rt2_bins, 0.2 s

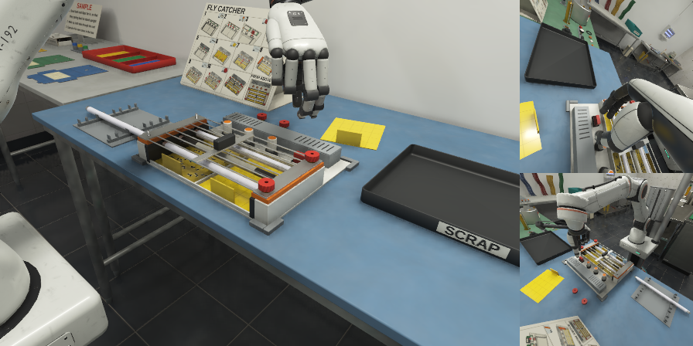R 676 -85 131, 1 0 -100, -59 -81 -1, 40, tips 21 35 177, 34 97 178, 9 97 178, -14 57 94, -30 56 84. Base. Camera 69 -472 380, 67 55 -50, 64 -77 1

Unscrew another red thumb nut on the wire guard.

0 99 97 128 127 128 68 179 128 128 128 128 128 128 128 128 128 128 128 128 128 128 128 128 128 128
